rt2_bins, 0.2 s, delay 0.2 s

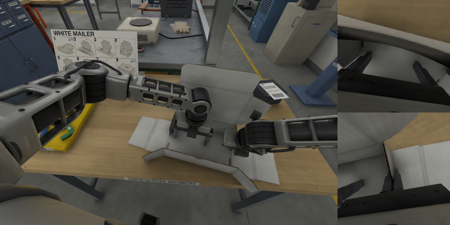R 423 -143 823, 38 0 -93, 0 -100 0, 3. L 415 14 815, 1 0 -100, -1 -100 0, 109. Base. Head 16 49. Camera 113 21 1300, 64 18 -75, 27 -96 0

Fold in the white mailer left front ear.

0 128 128 128 129 129 128 255 128 128 130 128 128 128 1 128 128 128 128 128
